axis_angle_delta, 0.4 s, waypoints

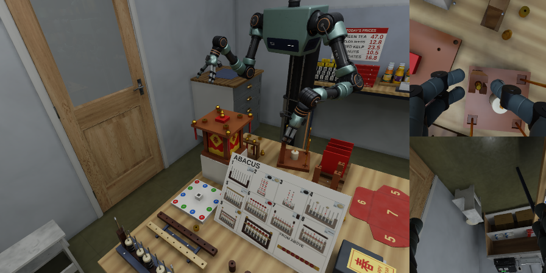R 542 -238 378, 56 0 -83, 0 100 0, 126, tips 0 -75 146, 12 74 147, -12 74 147. L 466 343 173, 20 -27 -94, -81 -59 0, 29, tips 0 24 145, 12 -23 147, -12 -23 147. Base. Camera 1302 937 795, -45 -73 -52, -82 56 -8

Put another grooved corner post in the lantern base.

right position: 0.0 0.1 0.0; rotation: -0.26 -0.87 0.42 0.2; index: 0.0 0.0 0.0; middle: 0.0 0.0 0.0
left position: 0.0 4.0 1.9; rotation: 0.56 0.36 -0.75 5.4; gripper: 3.4; thumb: 0.0 0.2 0.0; index: 0.0 -0.2 0.0; middle: 0.0 -0.2 0.0
base: 0.0 0.0 0.0
